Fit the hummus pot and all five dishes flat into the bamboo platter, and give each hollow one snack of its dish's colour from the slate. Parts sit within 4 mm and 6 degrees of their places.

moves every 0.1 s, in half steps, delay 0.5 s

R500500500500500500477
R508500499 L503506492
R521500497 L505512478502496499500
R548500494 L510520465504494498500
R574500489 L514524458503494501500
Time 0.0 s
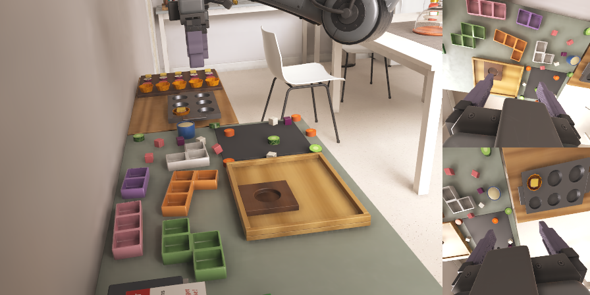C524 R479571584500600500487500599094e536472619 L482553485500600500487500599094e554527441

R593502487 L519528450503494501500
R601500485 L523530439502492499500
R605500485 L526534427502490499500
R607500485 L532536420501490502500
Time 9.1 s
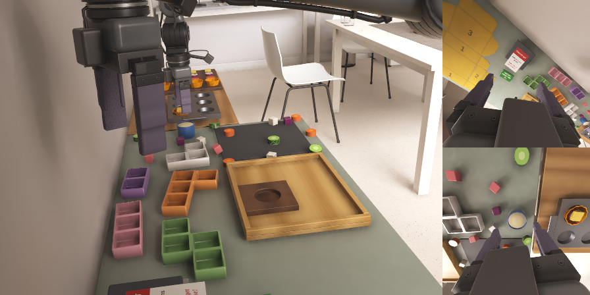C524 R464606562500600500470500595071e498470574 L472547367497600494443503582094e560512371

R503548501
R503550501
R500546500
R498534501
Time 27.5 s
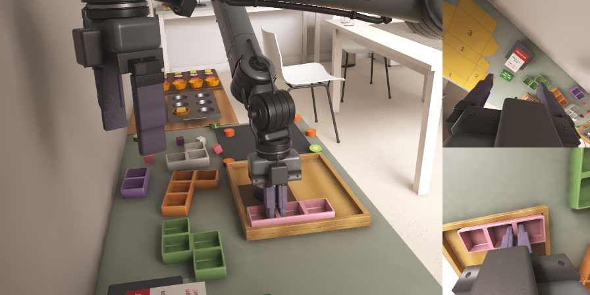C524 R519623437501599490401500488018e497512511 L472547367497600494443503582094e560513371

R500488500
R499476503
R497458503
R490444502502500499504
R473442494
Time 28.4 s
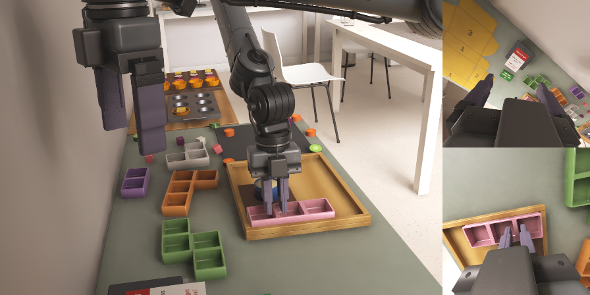C524 R519616438501599490401500488019e495511516 L472547367497600494443503582094e560513371

R413498458507500501500e482504445
R415500462507500501500e481500443
R421504461504500500500
R430512466504500500500
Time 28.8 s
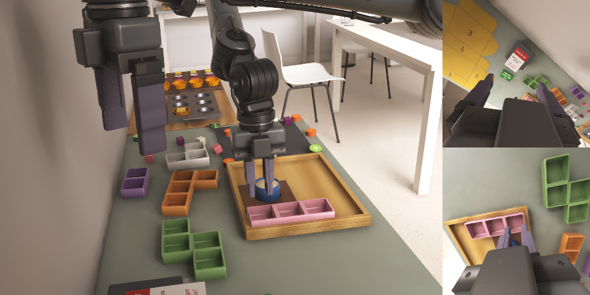C524 R509607434501600492401500488023e494511517 L472547367497600494443503582094e560513371

R445522475504500500500
R469528485503500501500
R489528494
R498520501
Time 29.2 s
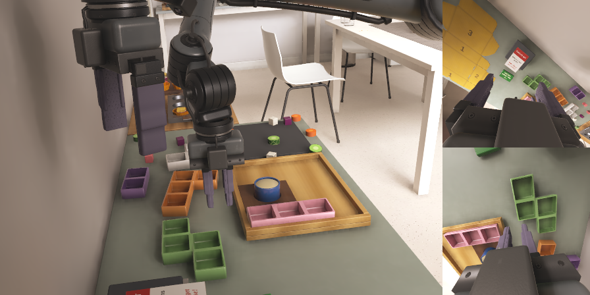C524 R488606424500600498401500488023e490511502 L472547367497600494443503582094e560513371

R500510500
hold
hold
hold
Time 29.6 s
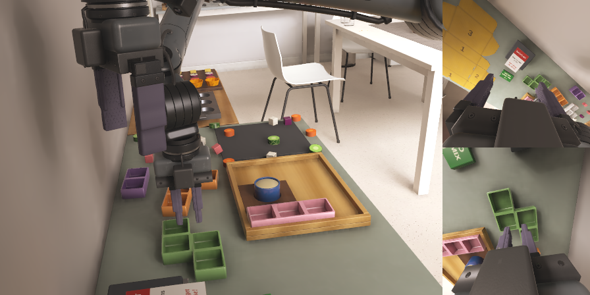C524 R478611419500600500401500488023e487510493 L472547367497600494443503582094e560513371

hold
R502512499
R502526499
R504538498
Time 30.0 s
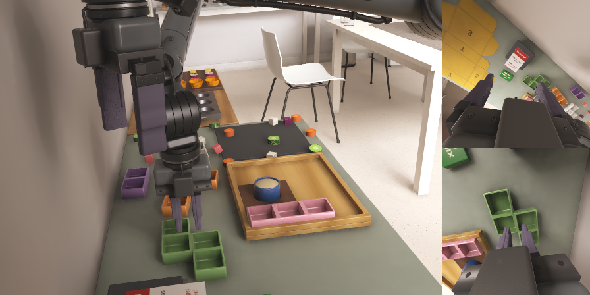C524 R478613419500600500401500488023e486510492 L472547367497600494443503582094e560513371

R501546497
R499542498
R499530498
R501516502
R501504502
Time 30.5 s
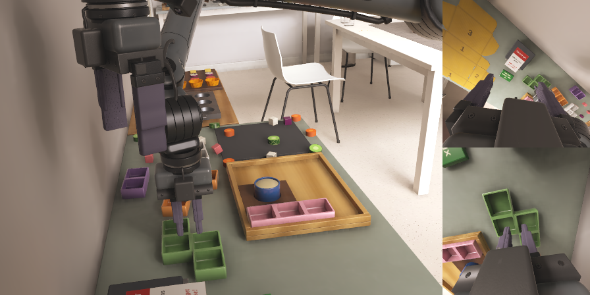C524 R478618419500600500401500488023e487509489 L472547367497600494443503582094e560513371

hold
R500500500500500500496
hold
hold
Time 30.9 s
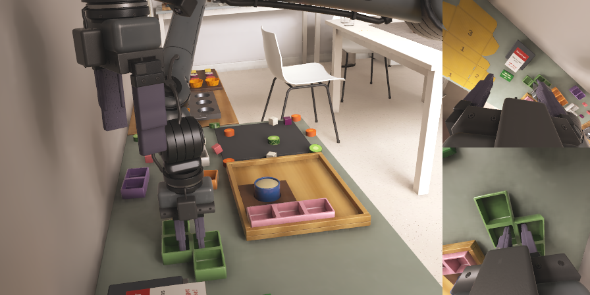C524 R478625419500600500401500488023e488509482 L472547367497600494443503582094e560513371

hold
R500500500500500500496
hold
R500500500500500500496
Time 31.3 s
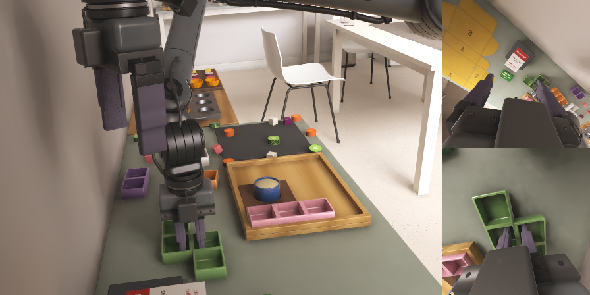C524 R478626419500600500401500488023e488509482 L472547367497600494443503582094e560513371

hold
R500500500500500500497
hold
R500500500500500500497
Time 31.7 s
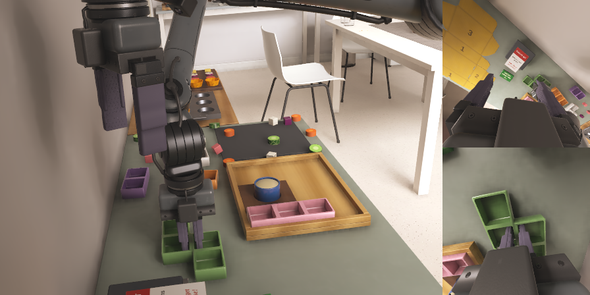C524 R478626419500600500401500488015e488509482 L472547367497600494443503582094e560513371

hold
hold
hold
R500486500
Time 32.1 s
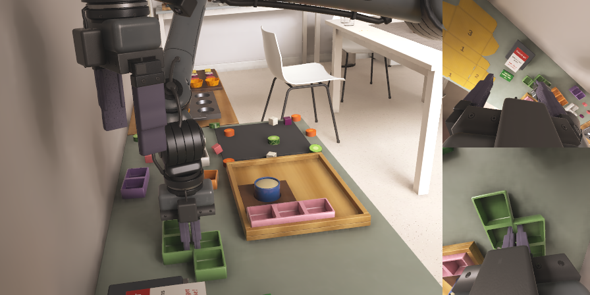C524 R478626419500600500401500488008e488509482 L472547367497600494443503582094e560513371

R500472500
R502454499
R505438502
R518432510
R535438519
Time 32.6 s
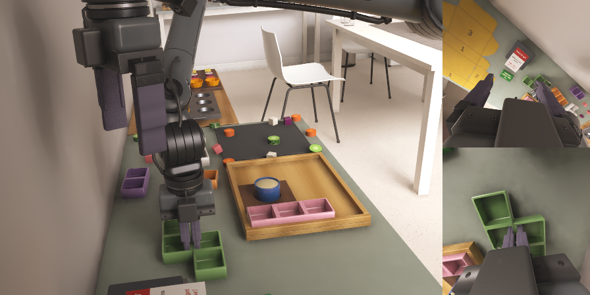C524 R478626419500600500401500488008e488509482 L472547367497600494443503582094e560513371

R558454531
R574470537
R583486544
R589494546
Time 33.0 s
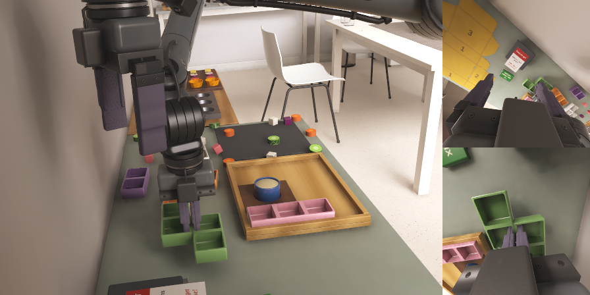C524 R480612420500600500401500488008e488510494 L472547367497600494443503582094e560513371

R591498547
R591500547
R591500547e501494532
R592500548
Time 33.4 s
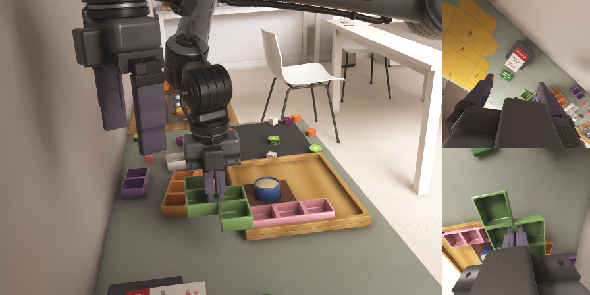C524 R495605428500600500401500488008e494512508 L472547367497600494443503582094e560513371

R589500547
R589500546
R582502542
R575508539
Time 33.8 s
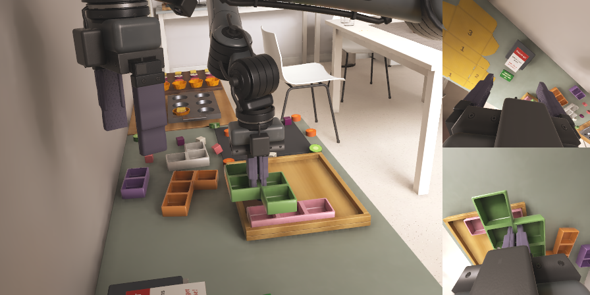C524 R516605439500600500401500488008e496511517 L472547367497600494443503582094e560513371

R560518530
R545526521
R523530512
R507530506
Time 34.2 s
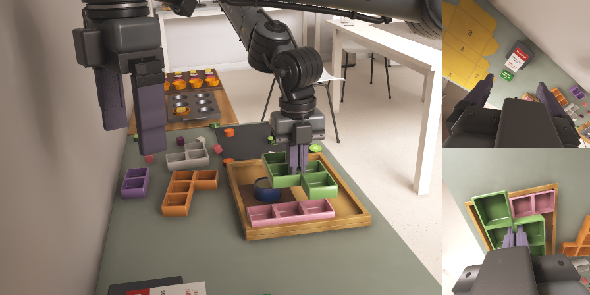C524 R535605449500600500401500488008e496510520 L472547367497600494443503582094e560513371

R500522500
R499510498
R500502500
hold
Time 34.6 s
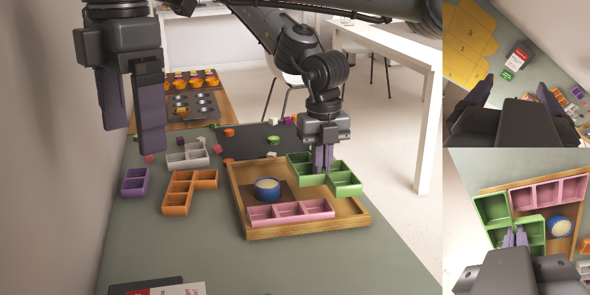C524 R545610454500600500401500488008e497511518 L472547367497600494443503582094e560513371

hold
R500500500
R500506500
R500510500
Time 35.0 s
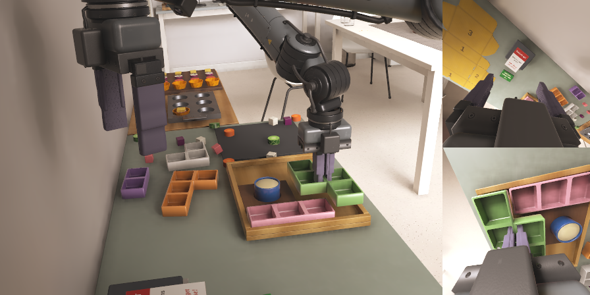C524 R545614454500600500401500488008e499512516 L472547367497600494443503582094e560513371

R500510500
R500508500
R500508500
R500510500
R500510500
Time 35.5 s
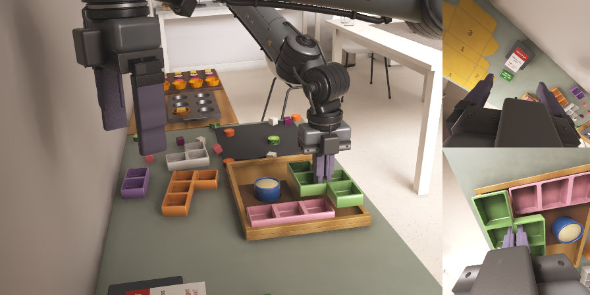C524 R545616455500600500401500488008e499512516 L472547367497600494443503582094e560513371

R500510500
R500508500
R502508499
R500510500
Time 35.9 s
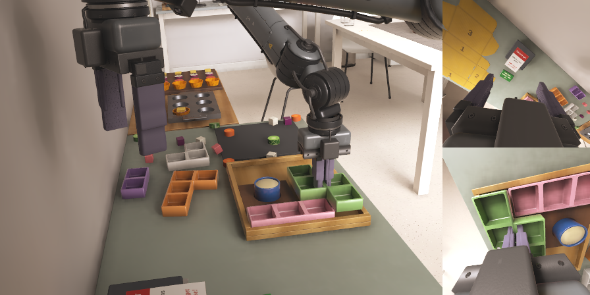C524 R545618454500600500401500488008e500512515 L472547367497600494443503582094e560513371

R500510500
R500510500
R500508500
hold
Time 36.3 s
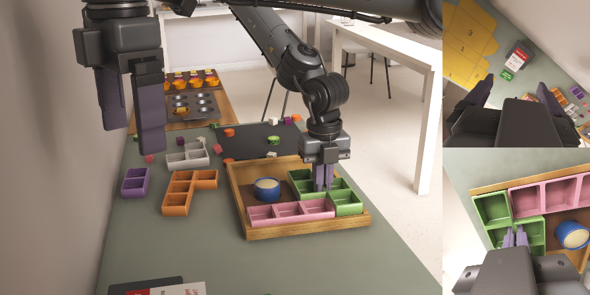C524 R545620454500600500401500488008e501512514 L472547367497600494443503582094e560513371

hold
R500500500500500500511
hold
hold
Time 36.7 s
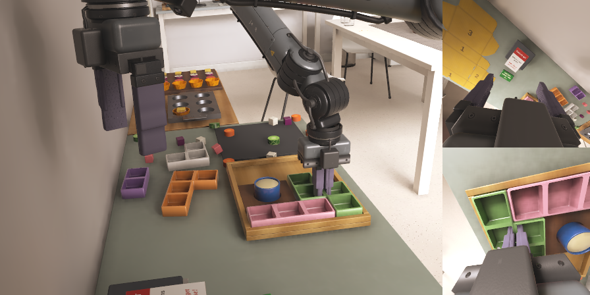C524 R545623454500600500401500488008e502513512 L472547367497600494443503582094e560513371

hold
hold
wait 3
R500488500e489500500
R498472501
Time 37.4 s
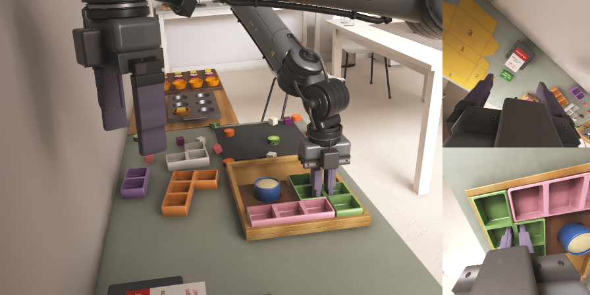C524 R545623454500600500401500488019e502513512 L472547367497600494443503582094e560513371

R491452504
R484440507502500499504
R461444515500504500500
R437456526500506500500
R418472537500506500500
R411486540500506500500
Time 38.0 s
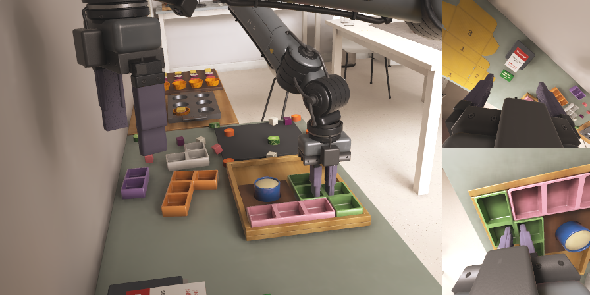C524 R545620454500600500401500488019e500513513 L472547367497600494443503582094e560513371

R407496542500506500500
R405500543500506500500
R403502544500508500500e471468542
R403500544500508500500
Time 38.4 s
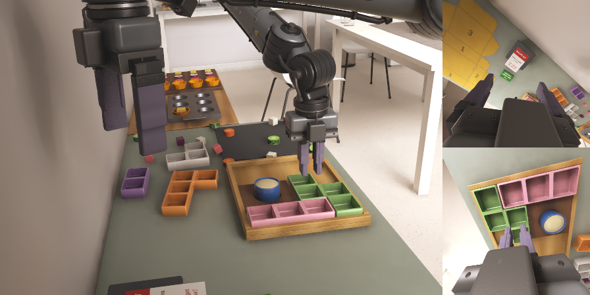C524 R537608458500600500400500490023e493509524 L472547367497600494443503582094e560513371

R403500542501508502500
R405502543500508500500
R409502541500506500500
R412504539500506500500
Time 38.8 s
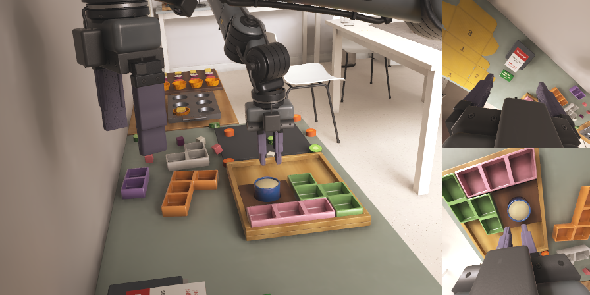C524 R516606467500600500400500495023e487502537 L472547367497600494443503582094e560513371

R423510533500506500500
R435516527500504500500
R460526518500502500500
R482532508500502500500
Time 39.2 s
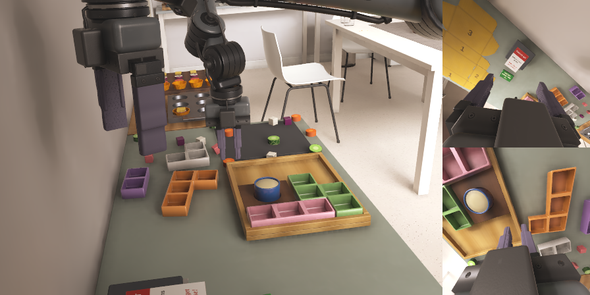C524 R495606476500600500400500501023e481495545 L472547367497600494443503582094e560513371

R496524502
R500510500
R500504500
hold
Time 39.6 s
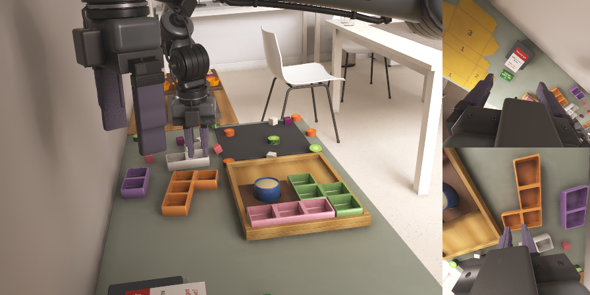C524 R478608484500600500400500505023e477491547 L472547367497600494443503582094e560513371

hold
hold
R500512500
R500526500e497510484
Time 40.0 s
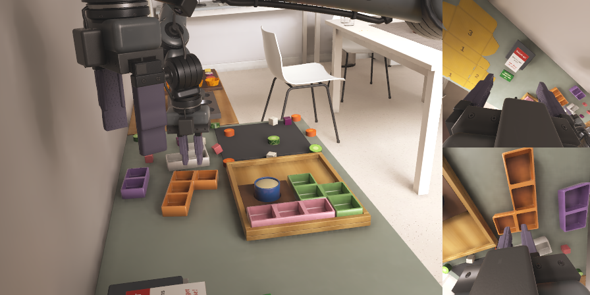C524 R475613485500600500400500506023e478493545 L472547367497600494443503582094e560513371

R502538499
R500544500
R504540498
R502532499
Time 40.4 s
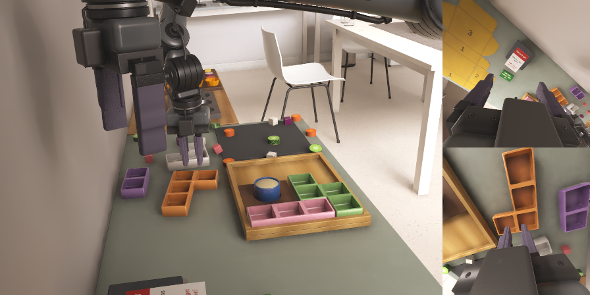C524 R475615485500600500400500506023e478493544 L472547367497600494443503582094e560513371

R500516500
R500504500
hold
R500500500500500500496
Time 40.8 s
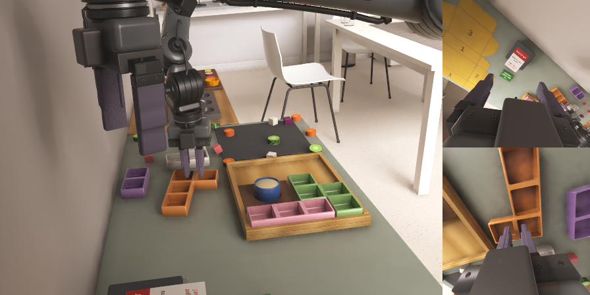C524 R475623485500600500400500506023e478496540 L472547367497600494443503582094e560513371

hold
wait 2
R500500500500500500496
R500500500500500500496
R500500500500500500496
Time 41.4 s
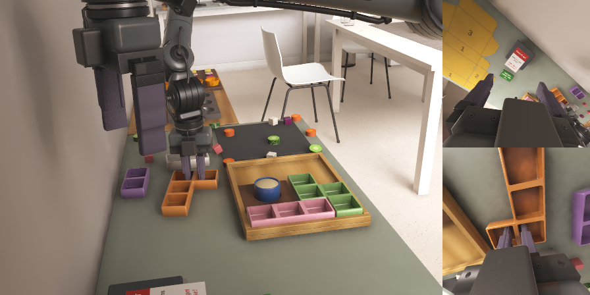C524 R475626485500600500400500506023e479498537 L472547367497600494443503582094e560513371

R500500500500500500496
R500500500500500500497
R500500500500500500497
hold
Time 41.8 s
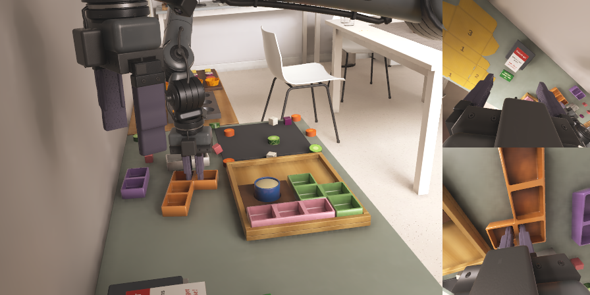C524 R475626485500600500400500506015e479498537 L472547367497600494443503582094e560513371

hold
R501500502500500500497
hold
hold
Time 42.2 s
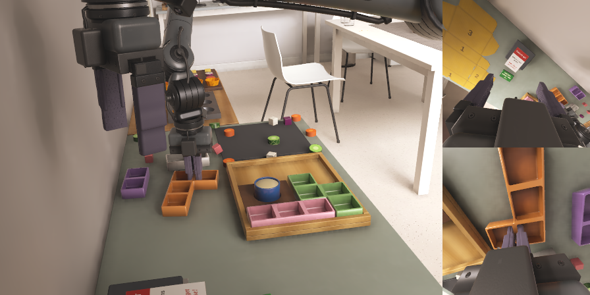C524 R475626485500600500400500506008e479498537 L472547367497600494443503582094e560513371

hold
R500488500
R500472500
R500452500
R504438498500502500500
R521434497500510500500
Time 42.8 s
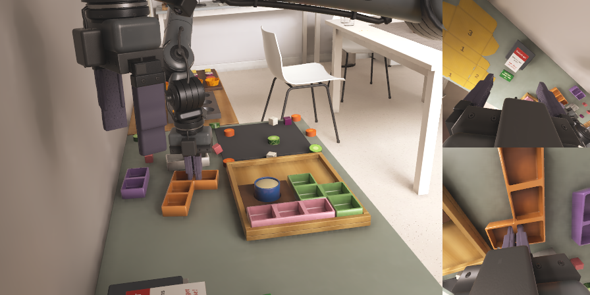C524 R475626485500600500400500506008e479498537 L472547367497600494443503582094e560513371

R539438493498522501500
R562452492498534501500
R581468490500542500500e533500520
R593484487500548500500e540510511
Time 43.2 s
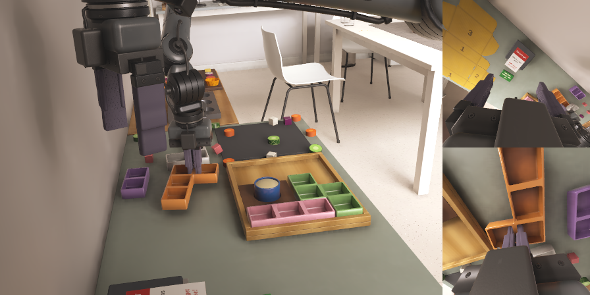C524 R476620485500600500400500506008e478496541 L472547367497600494443503582094e560513371

R597494487500552500500e549514506
R602498487500554500500e554516504
R602500487498554501500e553516500
R602500487498554501500
